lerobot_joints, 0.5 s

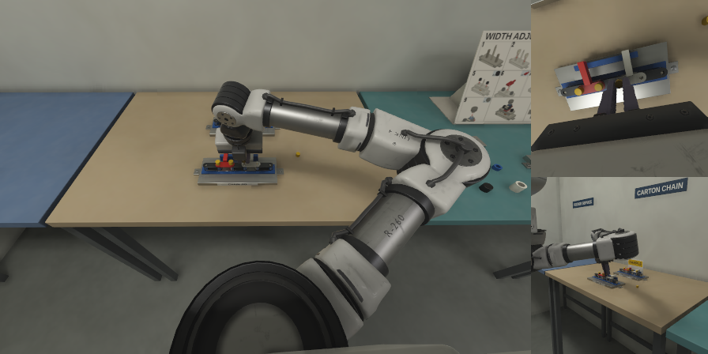R joints 60 98 -81 129 87 -87 -107, 667 34 64, 28 -1 -96, -5 -100 0, 12. Torso joints 570. Camera 245 -5 505, 62 -4 -78, -6 -100 0
{"j1.pos": 59.8, "j2.pos": 98.3, "j3.pos": -80.5, "j4.pos": 128.8, "j5.pos": 86.9, "j6.pos": -87.1, "j7.pos": -107.0, "grip.pos": 11, "t1.pos": 569.7}

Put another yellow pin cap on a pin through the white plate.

{"j1.pos": 59.9, "j2.pos": 97.6, "j3.pos": -81.8, "j4.pos": 129.3, "j5.pos": 85.6, "j6.pos": -86.6, "j7.pos": -106.6, "grip.pos": 0, "t1.pos": 569.7}
